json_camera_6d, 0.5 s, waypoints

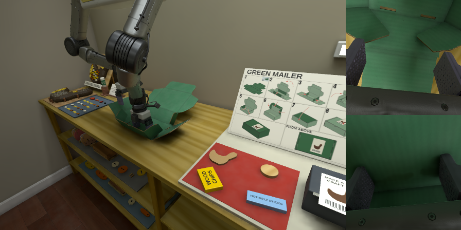R -152 67 915, 7 89 45, 75 25 -61, 90. L -243 -87 993, 10 90 43, -66 38 -65, 94. Base. Camera 478, -7 -89 -45
{"right": {"position": [-0.152, 0.067, 0.915], "rotation": [0.656, -0.386, 0.649, 0.751, 0.250, -0.611], "gripper": 0.090}, "left": {"position": [-0.243, -0.087, 0.993], "rotation": [0.746, 0.216, -0.630, -0.659, 0.380, -0.650], "gripper": 0.094}, "base": [0.000, 0.000, 0.000]}

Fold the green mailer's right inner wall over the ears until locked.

{"right": {"position": [-0.151, 0.072, 0.918], "rotation": [0.654, -0.387, 0.650, 0.753, 0.246, -0.611], "gripper": 0.090}, "left": {"position": [-0.229, -0.072, 1.009], "rotation": [0.747, 0.219, -0.628, -0.661, 0.344, -0.666], "gripper": 0.094}, "base": [0.000, 0.000, 0.000]}
